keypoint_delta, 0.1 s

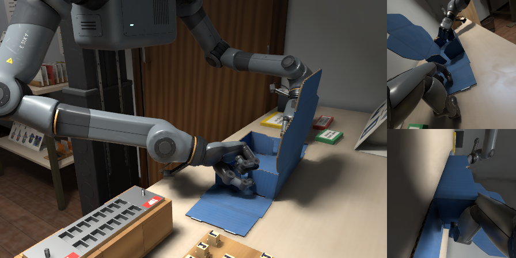R 133 350 603, 70 57 -44, 64 -22 74, 0, tips 12 36 107, 24 48 108, 6 45 63, -14 43 56. L 293 374 903, -4 99 -10, 32 11 94, 21, tips 17 -20 108, 26 -72 109, 6 -44 75, -13 -40 67. Base. Camera 376, 0 34 94, 100 1 0

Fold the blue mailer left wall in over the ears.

R501515497497496494503495500t509519490i499485489m500500500r500500500 L497505491501501505499500496t500500501i500500500m500501499r500500499 B500500500
